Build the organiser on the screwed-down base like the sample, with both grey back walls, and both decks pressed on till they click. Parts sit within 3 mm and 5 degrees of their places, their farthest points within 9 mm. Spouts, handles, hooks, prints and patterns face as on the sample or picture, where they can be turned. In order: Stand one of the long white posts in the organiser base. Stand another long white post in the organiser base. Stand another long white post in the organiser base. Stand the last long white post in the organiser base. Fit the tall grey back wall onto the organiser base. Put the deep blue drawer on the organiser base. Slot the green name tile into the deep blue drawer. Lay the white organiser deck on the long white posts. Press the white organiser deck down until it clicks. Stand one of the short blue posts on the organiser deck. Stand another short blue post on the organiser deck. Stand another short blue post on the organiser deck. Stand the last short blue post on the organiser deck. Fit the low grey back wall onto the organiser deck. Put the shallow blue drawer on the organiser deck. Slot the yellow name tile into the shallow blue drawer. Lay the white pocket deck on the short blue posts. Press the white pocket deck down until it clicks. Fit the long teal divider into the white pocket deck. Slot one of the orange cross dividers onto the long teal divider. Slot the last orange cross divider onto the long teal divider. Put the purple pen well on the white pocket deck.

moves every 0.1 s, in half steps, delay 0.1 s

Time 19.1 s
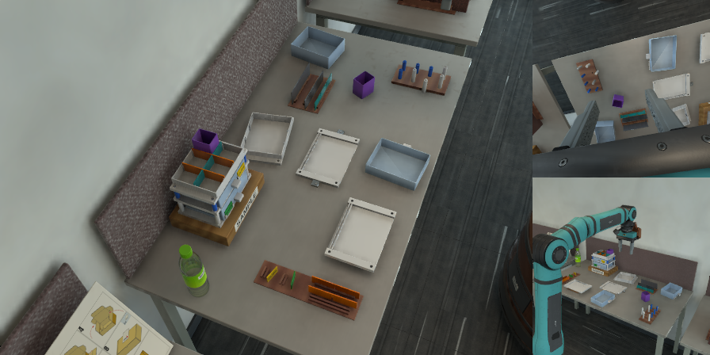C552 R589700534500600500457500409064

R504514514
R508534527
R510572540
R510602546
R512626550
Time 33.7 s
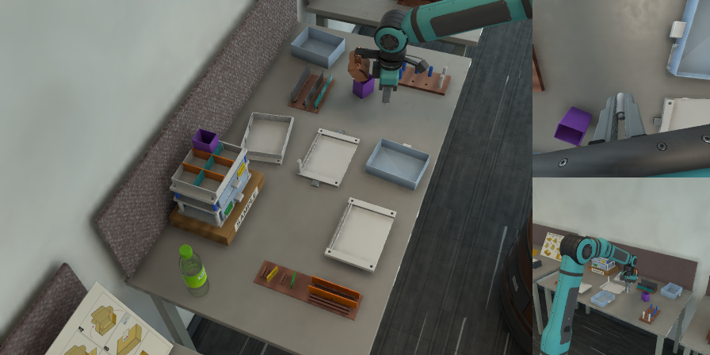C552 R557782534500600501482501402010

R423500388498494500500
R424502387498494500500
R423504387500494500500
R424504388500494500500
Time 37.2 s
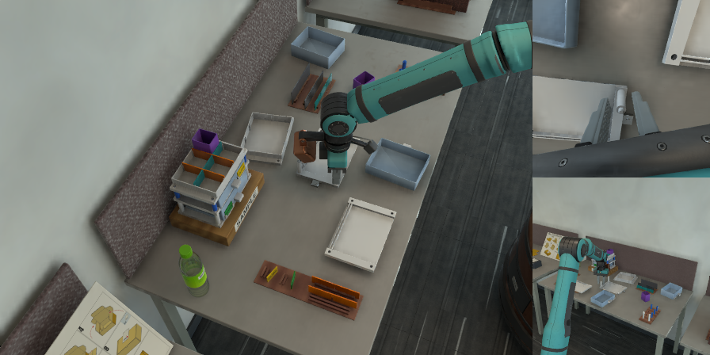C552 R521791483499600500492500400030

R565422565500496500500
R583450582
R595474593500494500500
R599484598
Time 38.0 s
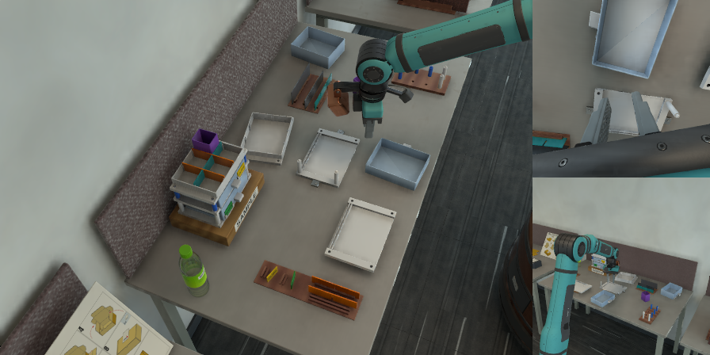C552 R548778509499600499497499400030

R600496600502494500500
R600498600502494500500
R601502599500494500500
R600504598500494500500
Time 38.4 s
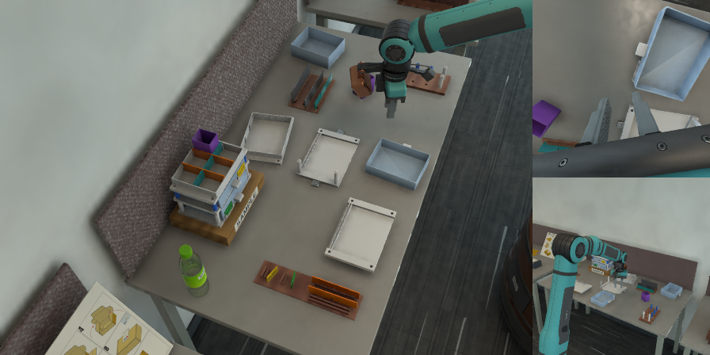C552 R564777526499600499500499400030

R601504599
R600506600502494500500
R600510598502494498500
R599510599502494498500
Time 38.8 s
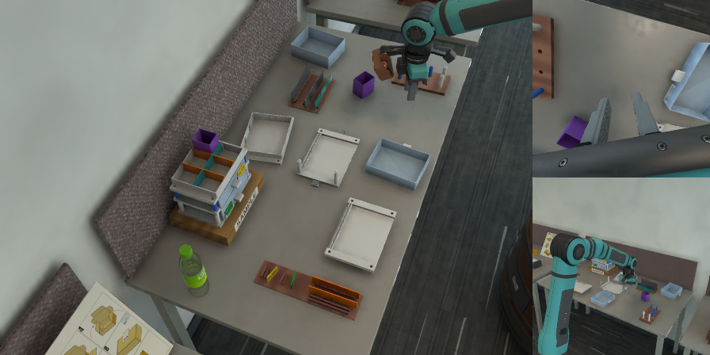C552 R580779542499600499503499400030

R600514598502494498500
R599516599
R598520598500494500500
R594520592
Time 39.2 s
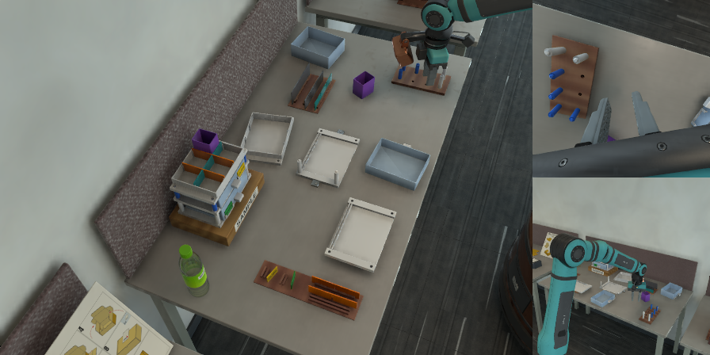C552 R596781559500600500507500400030

R567514565
R537506535502498500500
hold
hold
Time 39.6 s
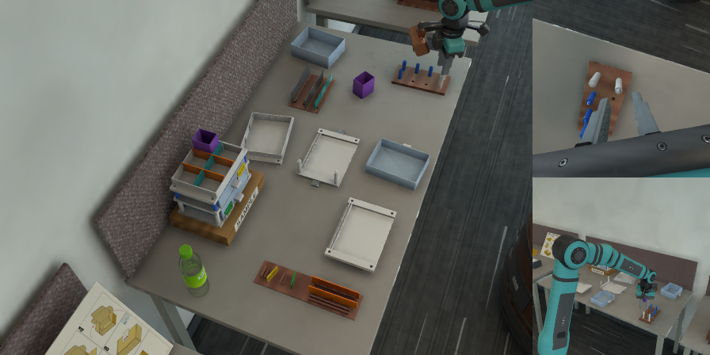C552 R606784569499600499509499400030

hold
R502516500500500498500
R502538500
R502570500502500498500
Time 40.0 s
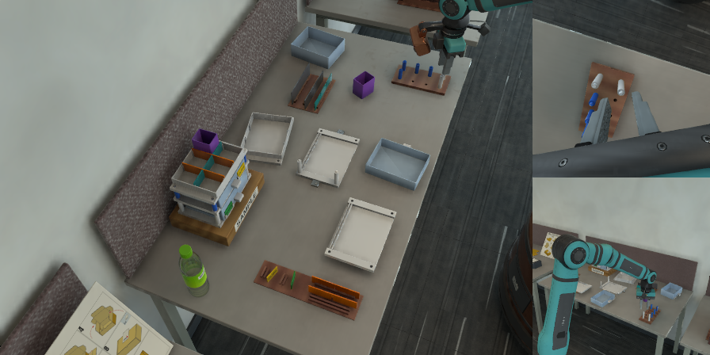C552 R607785569500600500509500400030

R500586498
R500570498
R502542498500500500500
hold
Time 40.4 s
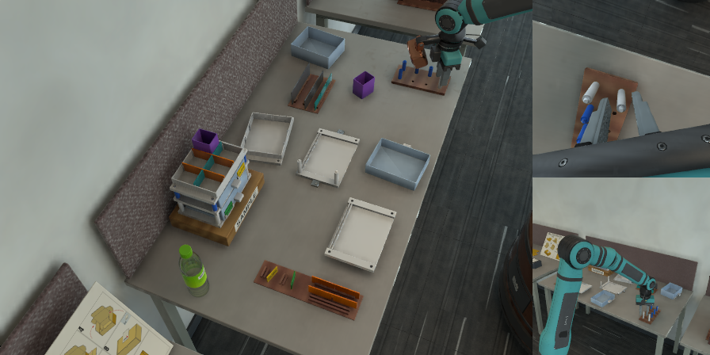C552 R607798569501600501509500400030

hold
hold
R500498500500500500470
hold
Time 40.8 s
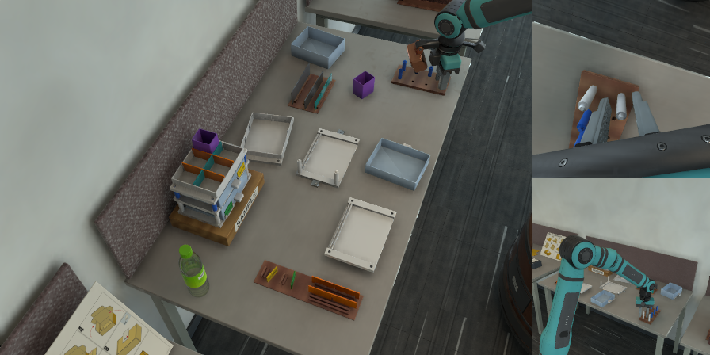C552 R607799569501600500509500400028

hold
hold
R502492498
R502466498
R496434498
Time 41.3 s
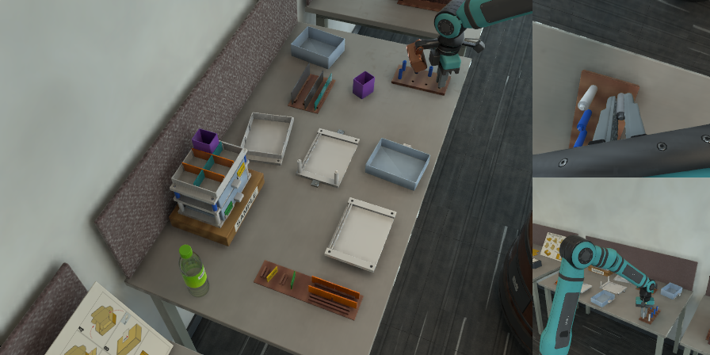C552 R607799569501600500509500400010

R469418487
R436420472
R402442457
R380460449
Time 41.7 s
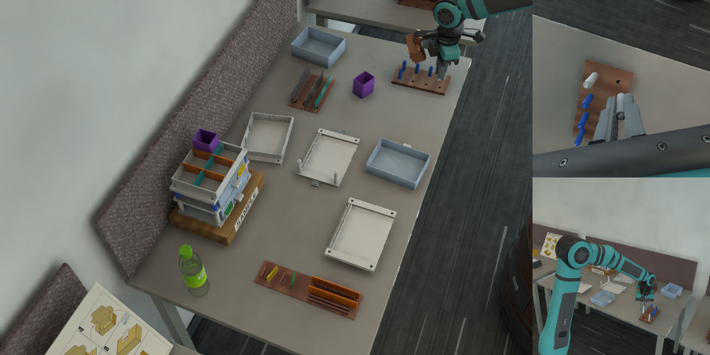C552 R601787567501600500509500400010

R370476446
R367484443
R367488443
R367492443
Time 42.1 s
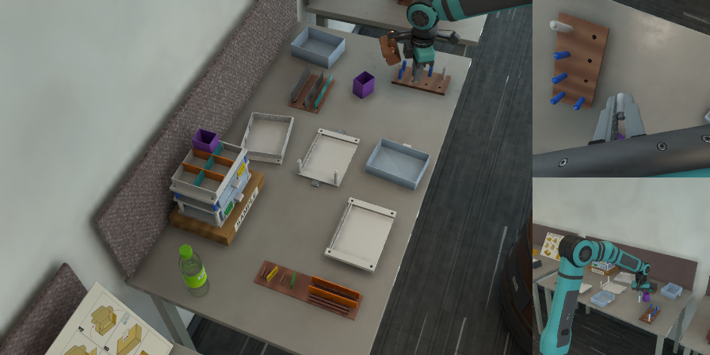C552 R579783558501600501509500400010

R365494443
R365498443
R365500443
R367504443
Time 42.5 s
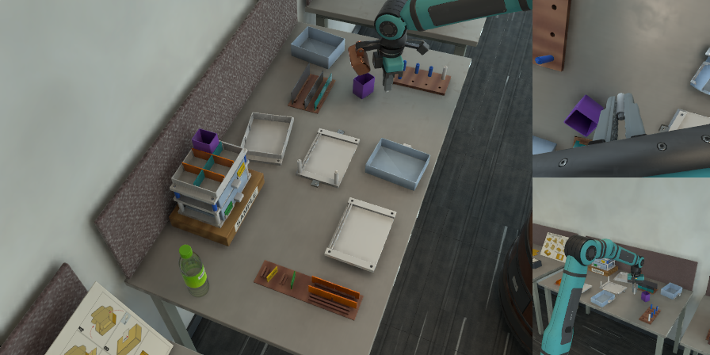C552 R557782549501600501509500400010

R367506443
R367510443
R367512443
R371520444
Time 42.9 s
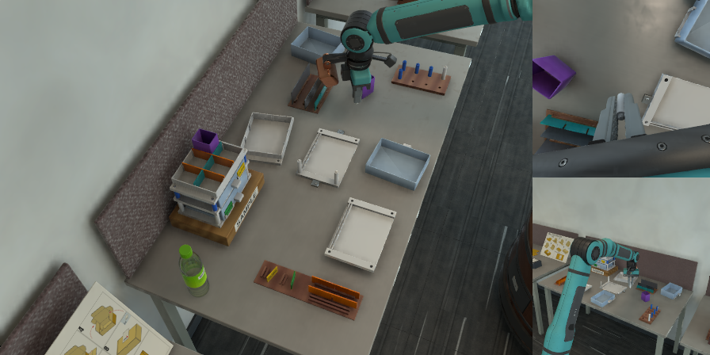C552 R534784539501600500509500400010

R388542453
R411564462
R446556477
R473532487
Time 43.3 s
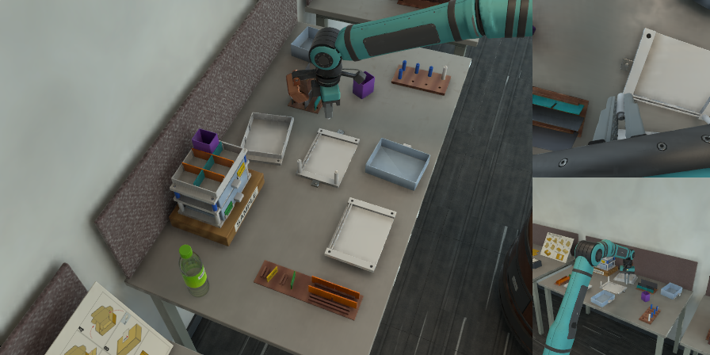C552 R516791532501600500509500400010

hold
hold
R502498500500500502500
hold
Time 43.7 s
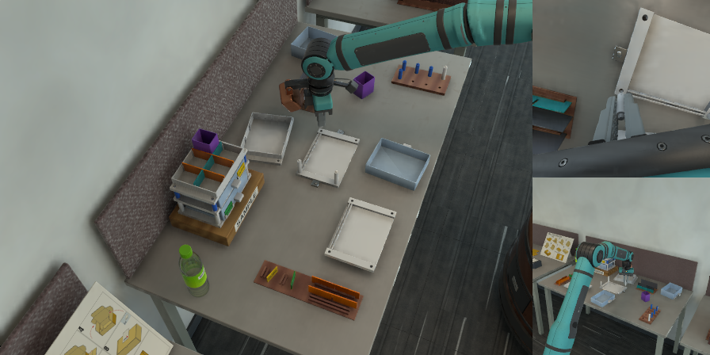C552 R514794531501600500509500400010

hold
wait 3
R504494500
hold
hold
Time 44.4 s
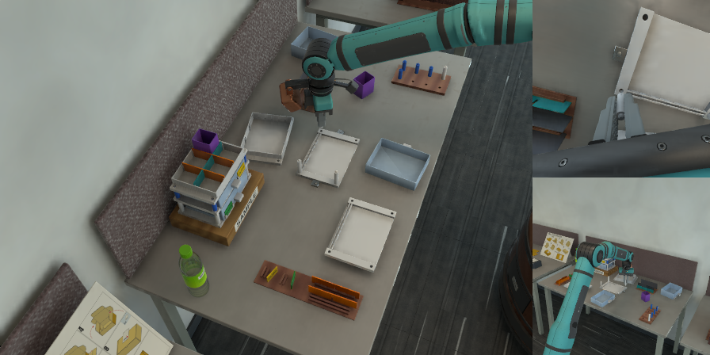C552 R514794531500600500509500400010

hold
hold
R502510500
R502522500
R502528500
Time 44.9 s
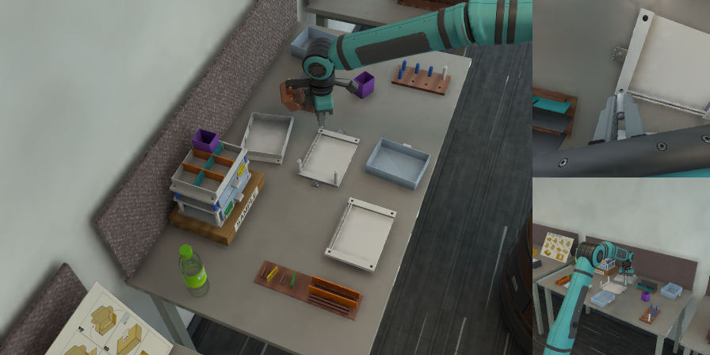C552 R514795531500600500509500400010

R502528500
R502528500
R502530500
R502528500500500498500
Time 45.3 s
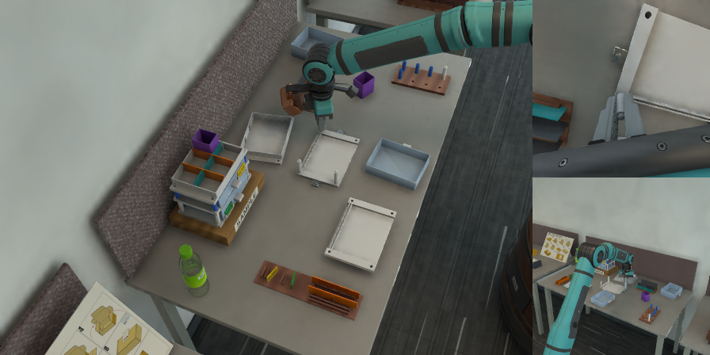C552 R514799531500600500509500400010

hold
hold
hold
R502512500
R502502500500500500520
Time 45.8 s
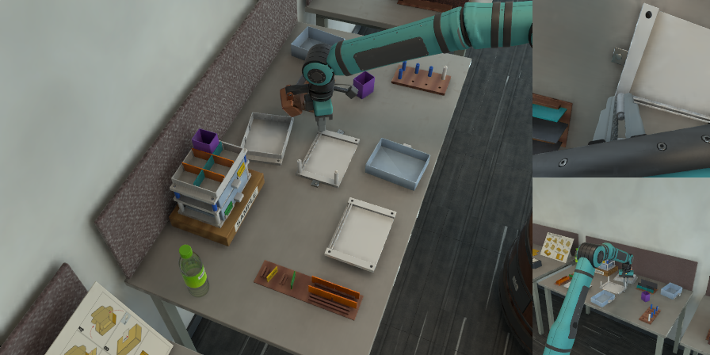C552 R514799531501600500509500400010

R502498500
hold
hold
R504482498
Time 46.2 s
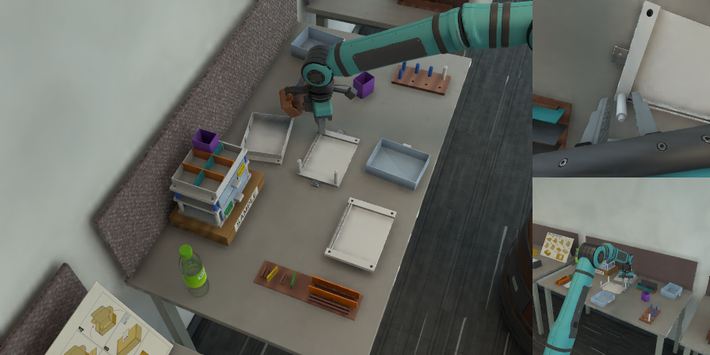C552 R514799531501600500509500400030

R502452500
R506412503
R525388510500498500500
R550390523
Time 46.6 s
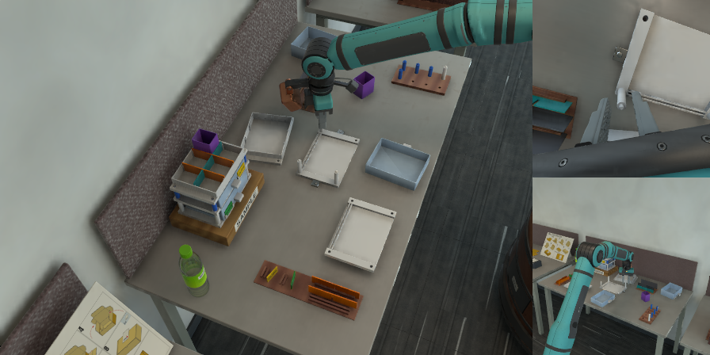C552 R515789531501600500509500400030

R581420538500496500500
R602450550500494500500
R617472556500494500500
R622482560500494500500
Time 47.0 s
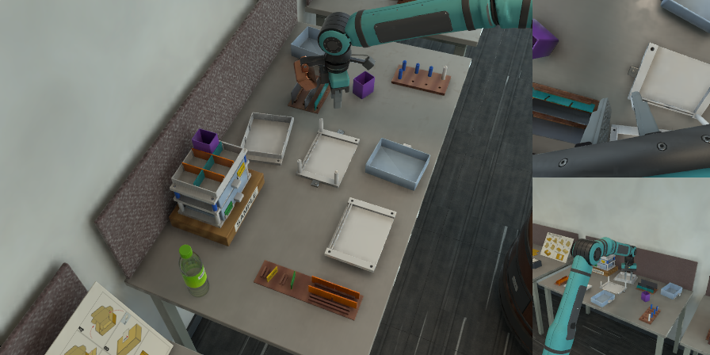C552 R530779539500600500512500401030

R626488560500494500500
R625492561500494500500
R627494560500494500500
R625496559500494500500
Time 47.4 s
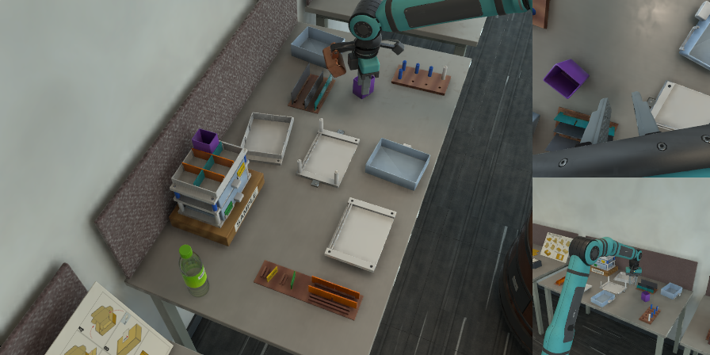C552 R550778549500600500515500401030

R626498560500494500500
R626502561500494500500
R626504560500492498500
R625506559
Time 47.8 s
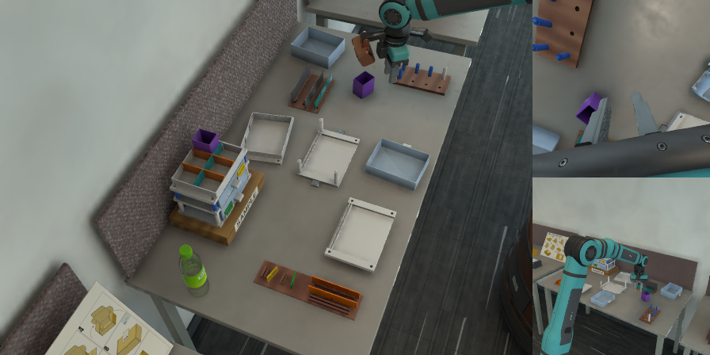C552 R570778559500600500519500402030

R625508559500494498500
R624512560500494500500
R624514559502494500500
R624516558502494500500
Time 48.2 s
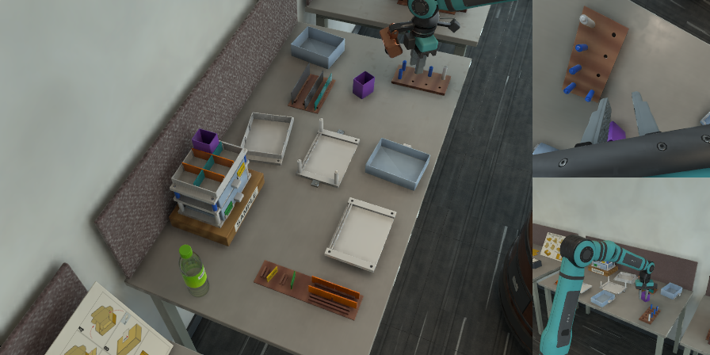C552 R590780569500600500522500403030

R622518557500494500500
R616520555500494500500
R583516539
R546508522
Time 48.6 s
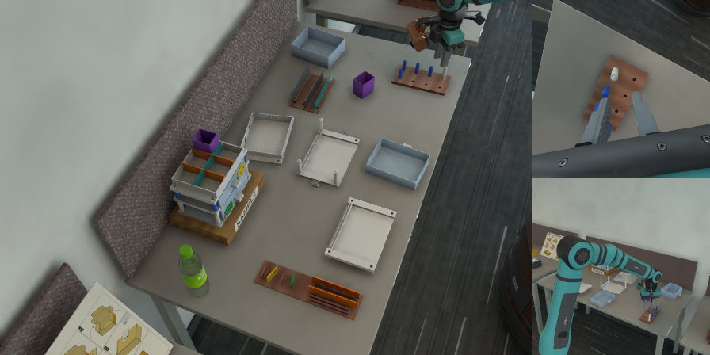C552 R609784578499600499526500403030

hold
R504498501
hold
hold
hold
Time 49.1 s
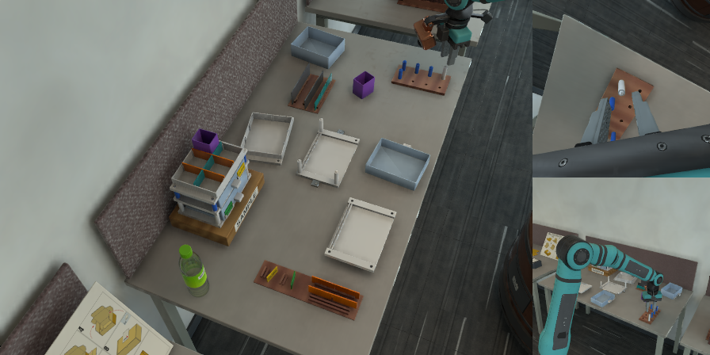C552 R611784579500600500526500403030

hold
R499498498
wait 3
R502518499
R502540499501498498500
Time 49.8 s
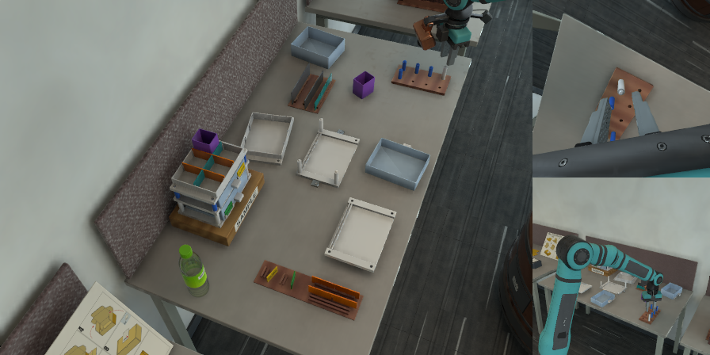C552 R611784578500600500526500403030

R502570499
R501586498
R502570499
R502544499
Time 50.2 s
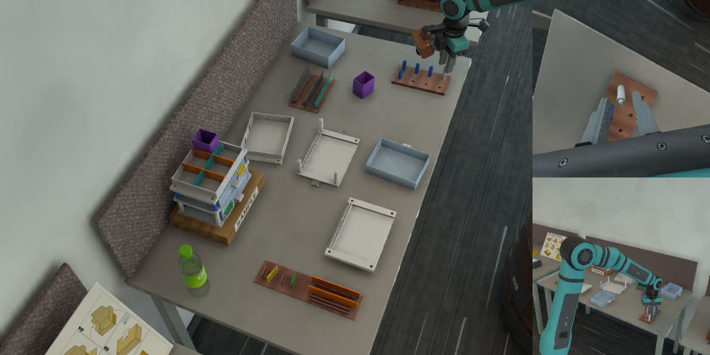C552 R611795578501600500527500404030

hold
hold
hold
R500498500500500500470
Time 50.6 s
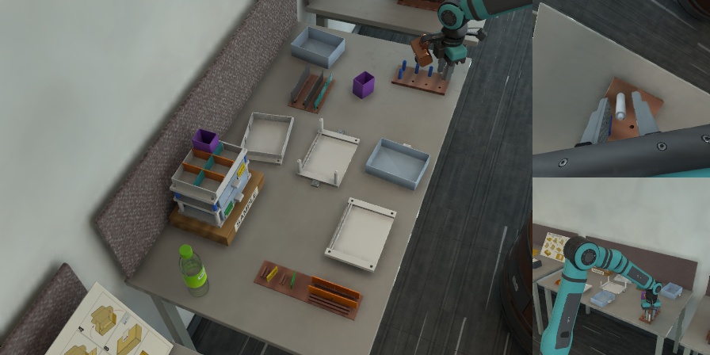C552 R611799578501600500527500404030

hold
hold
hold
R502492499
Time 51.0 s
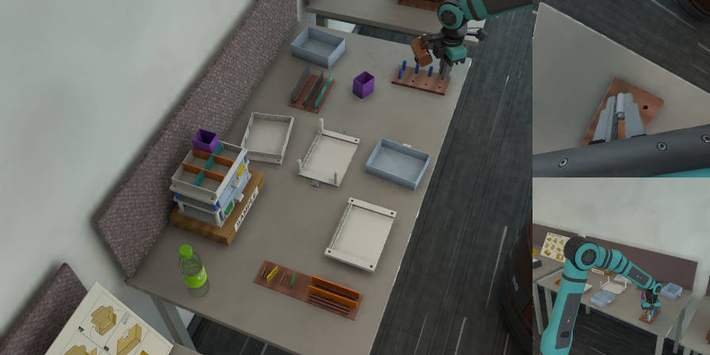C552 R611799578501600500527500404010

R502464499
R497434495
R475420478
R448426456500496500500
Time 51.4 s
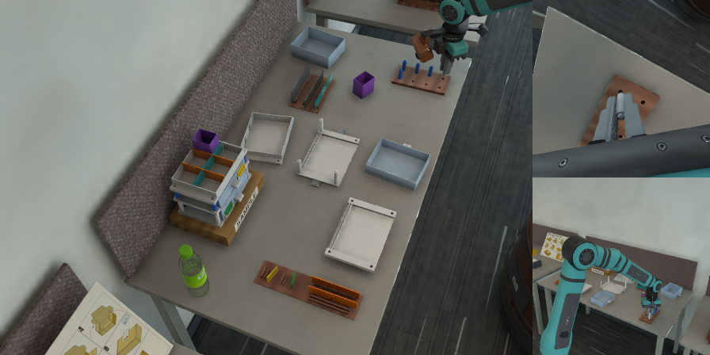C552 R610791578501600500527500404010

R421446434500494500500
R405464423500492500500
R398476415499494502500
R395484413499494502500
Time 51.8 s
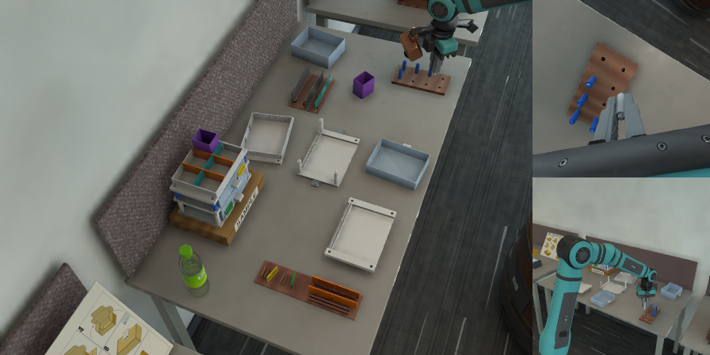C552 R596784566501600500530500405010

R393488413499492502500
R394492413499492502500
R394494413499492502500
R395496412499492502500
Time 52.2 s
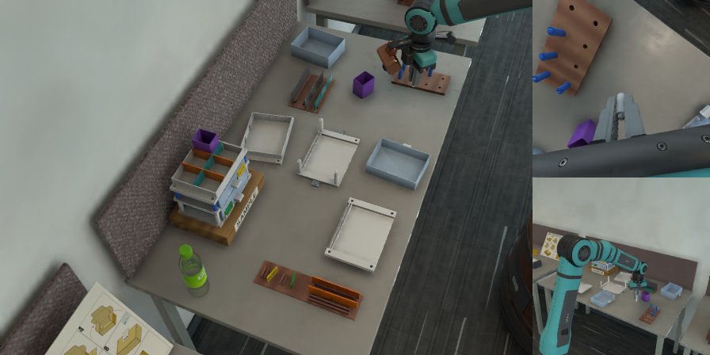C552 R578783552501600501534500406010

R394500412
R394504413499494502500
R394504414499492502500
R397508414497492501500
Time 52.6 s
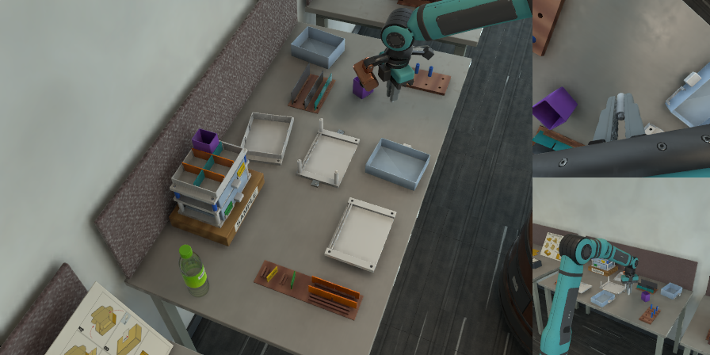C552 R560784538500600501538500407010

R395510414497492501500
R398520417500494500500
R411542428500494500500
R431560443
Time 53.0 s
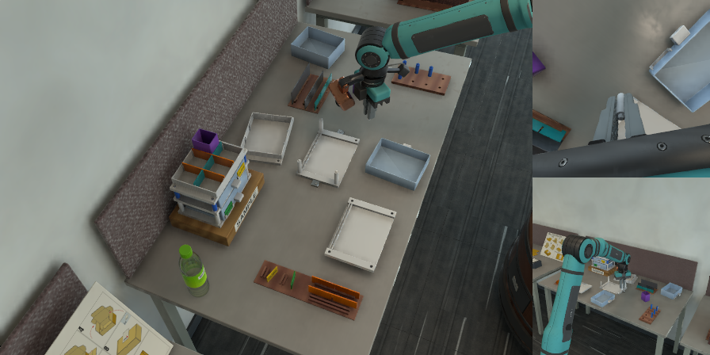C552 R543787524501600501541500409010

R459554464499496502500
R482530483
hold
hold
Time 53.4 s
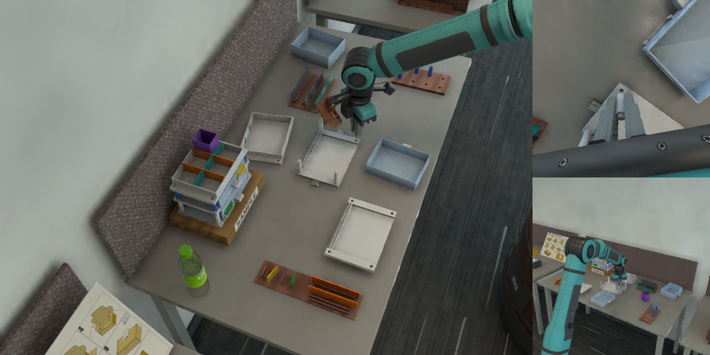C552 R538794520500600500543500410010

hold
hold
hold
R504496502
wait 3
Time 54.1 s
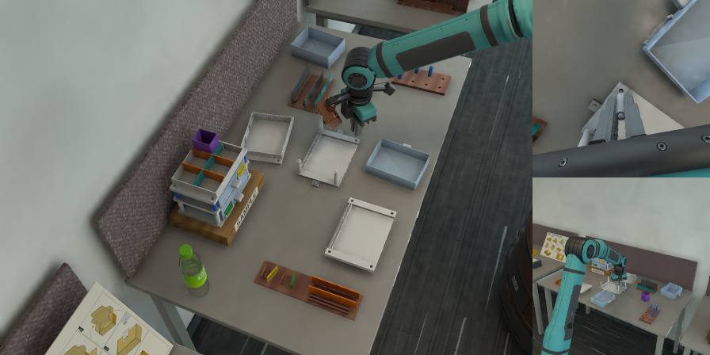C552 R538794520500600500543500410010

hold
R503510499
R503522499
R503528499
R500526500
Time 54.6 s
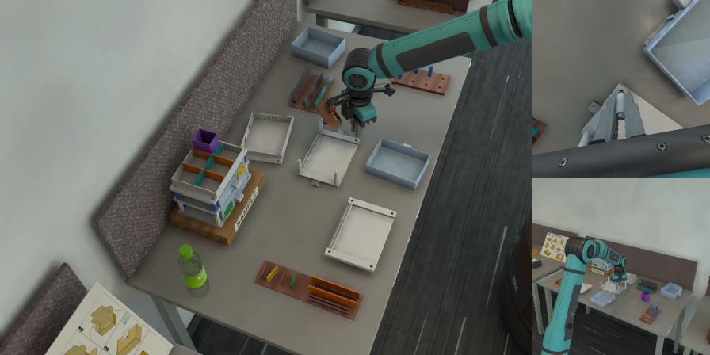C552 R538797520500600500543500410010

R500526500
R502530501
R502526501
hold
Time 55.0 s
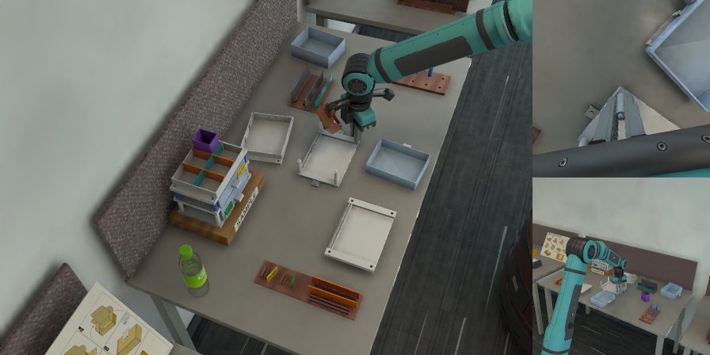C552 R538799520500600500543500410010

hold
hold
R503512499
R503502499500500500520
R503500499
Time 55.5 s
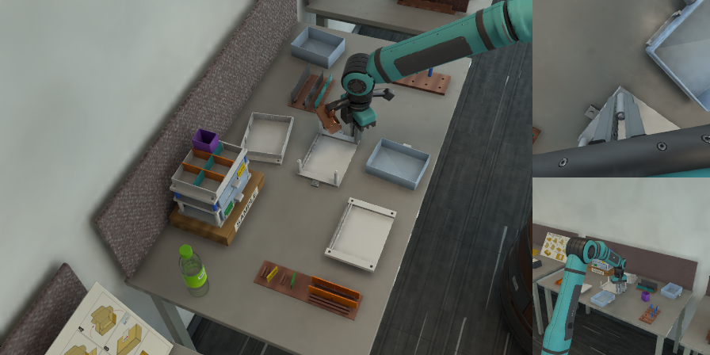C552 R538799520501600500543500410016

hold
hold
R503486499
R502470501
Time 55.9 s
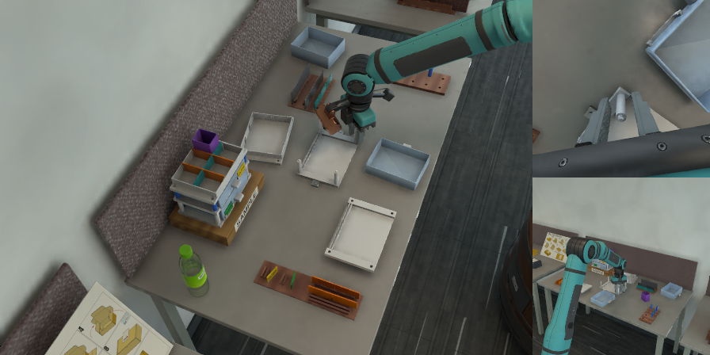C552 R538799520501600500543500410030

R502446501
R502428501
R500420504
R485420526500492500500
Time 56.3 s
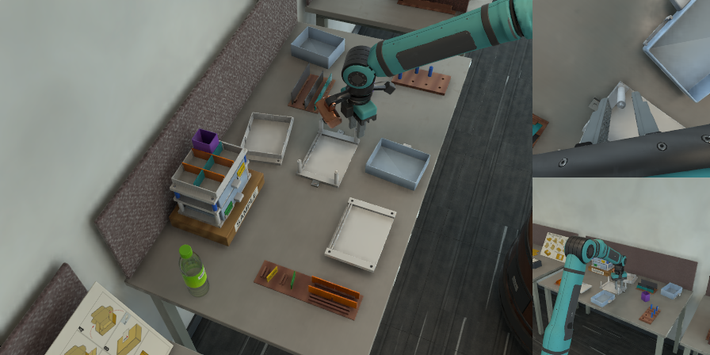C552 R538790520500600500543500410030

R467424555500482500500
R447444585500470500500
R432466607500464500500
R428484620500460500500
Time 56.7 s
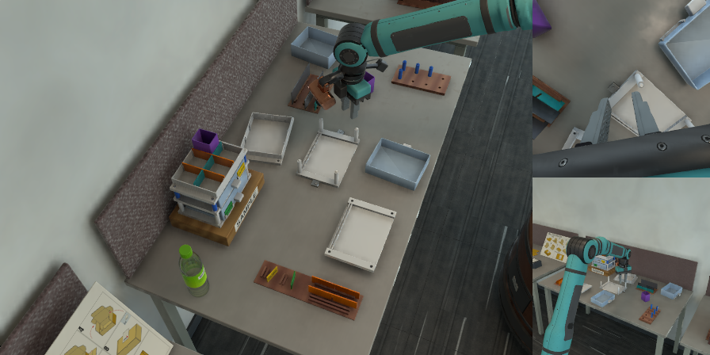C552 R531780531500600500555500416030

R423498624500458500487
R424504625500458500500
R424508624500458500500
R423512623501460501500
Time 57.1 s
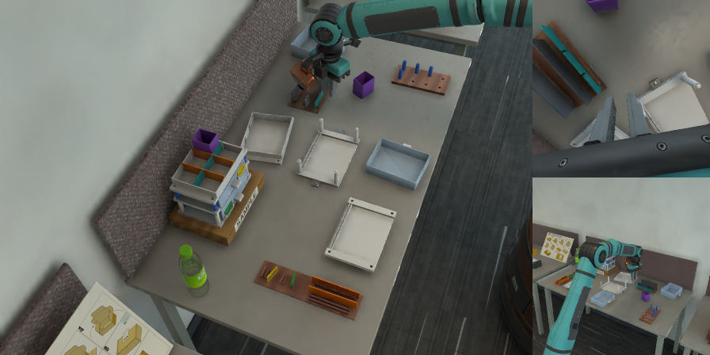C552 R518781552501600500573499432017

R424518622500460503500
R424522622501460502500
R429524616500460500500
R450518585500472500500
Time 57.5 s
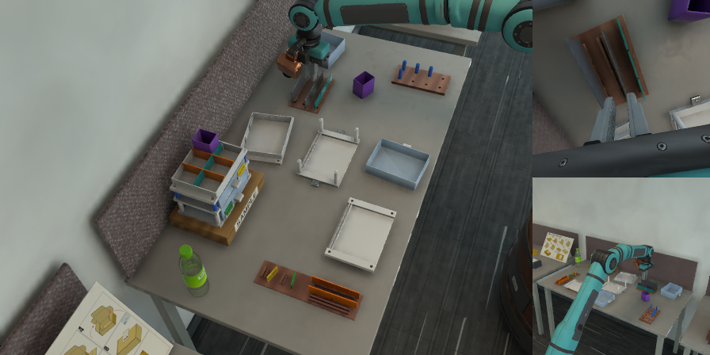C552 R505784572500600500587500450017

hold
R494498514501494502500
hold
hold
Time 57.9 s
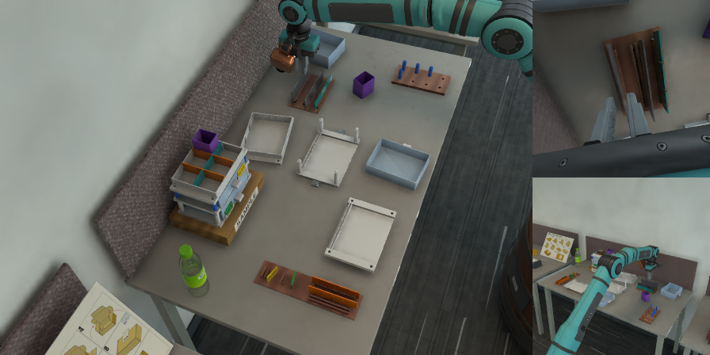C552 R501785577500600500590500457017

hold
R502518499
R502538499501498502500
R503554501
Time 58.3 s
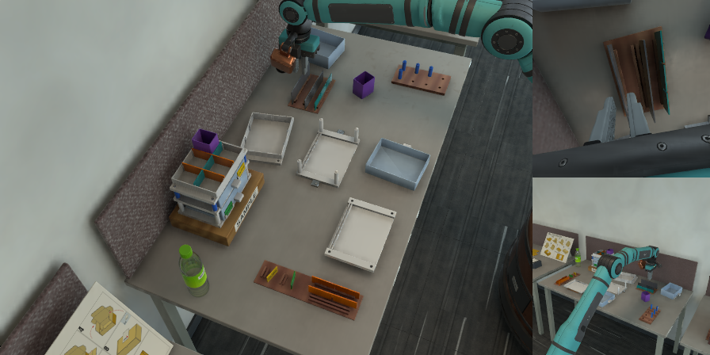C552 R501788577500600500590500457017

R503556501
R503540501
R502524499
hold
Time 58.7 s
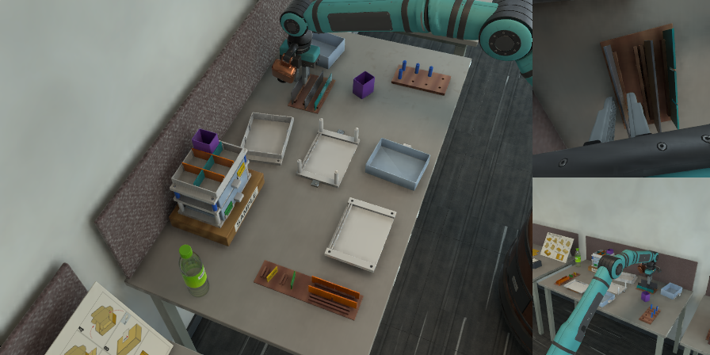C552 R501796578500600500591501458017

hold
hold
R503496501500500500483
hold
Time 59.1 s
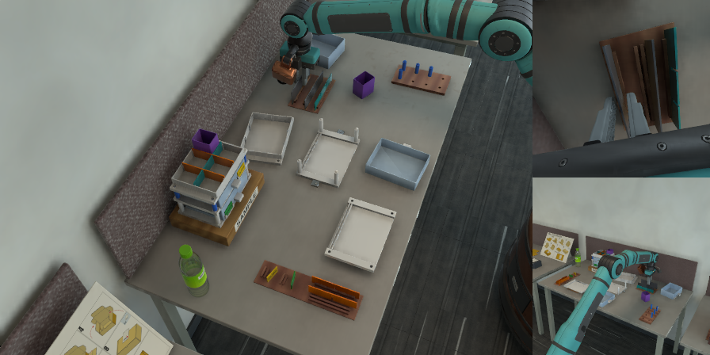C552 R501797578500600500591501458006

hold
hold
R502482499
R502456499
R501428488
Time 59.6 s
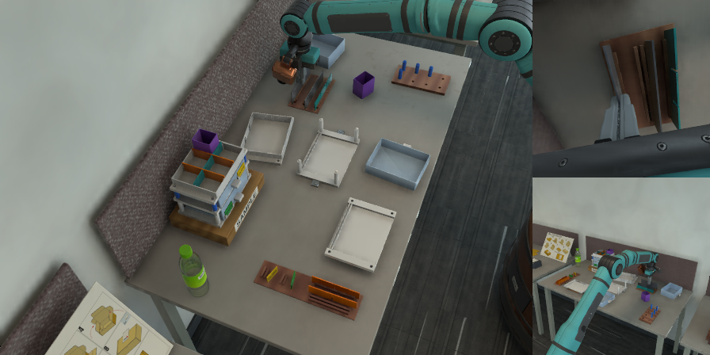C552 R501796578500600500591500458001

R504406470
R505404440
R508416413
R509434392
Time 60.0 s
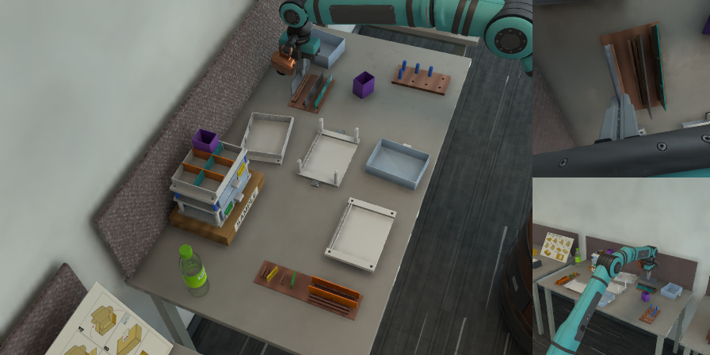C552 R501782572500600500591501458001

R511446380
R511458376
R511468371
R512478369
